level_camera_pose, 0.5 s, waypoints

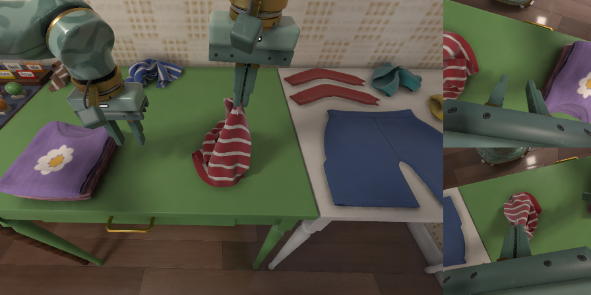R 33 214 289, -7 100 0, -100 -7 0, 2. L -191 318 291, 1 100 1, -100 1 0, 33. Base. Head 0 50. Camera 1247, 0 77 64, 100 0 0
R508553322493600500400493500002 L452580323501600501400501500033 B500500500 E500500

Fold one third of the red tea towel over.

R510554326491600500400491500000 L454579322500600501400501491033
